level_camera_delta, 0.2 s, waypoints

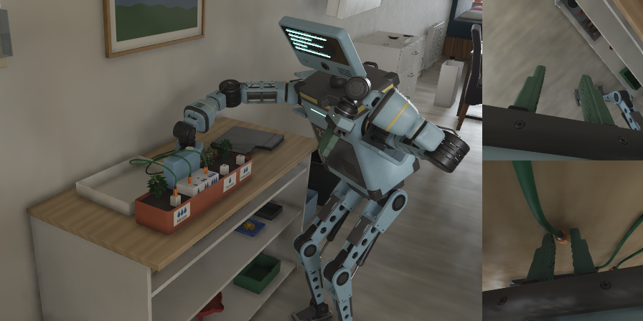R -159 883 1991, 14 85 50, -96 0 27, 20. L 280 566 1421, -37 93 -2, -8 -1 100, 43. Base. Camera 905, 2 40 92, 100 -5 0

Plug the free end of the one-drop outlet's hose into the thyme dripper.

R500500500500500500480 L500500500 B500500500
